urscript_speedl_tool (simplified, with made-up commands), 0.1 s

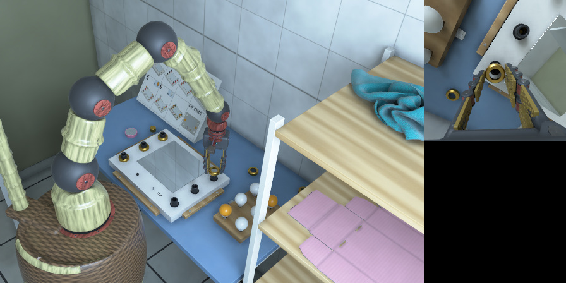R 65 1214 1231, 1 100 1, -98 1 18, 42. Base. Camera 1307, 3 66 75, 100 -5 0

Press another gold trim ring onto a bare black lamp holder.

speedl(in_tool([-0.003, -0.001, 0.002, 0.00, 0.00, 0.00]), a=5)
rq_move(192)
set_base([0.000, 0.000, 0.00])
